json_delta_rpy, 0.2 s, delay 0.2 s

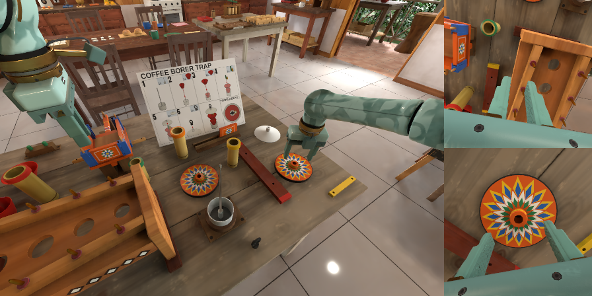R 599 -270 75, 0 -1 -100, -11 -99 1, 72. L 434 275 315, 0 0 -100, -87 -49 0, 22. Base. Head 0 45. Camera 167 0 548, 71 0 -71, 0 -100 0

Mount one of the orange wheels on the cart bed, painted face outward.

{"right": {"position": {"x": 3.5, "y": -1.8, "z": -9.6}, "grip": 0.47}}
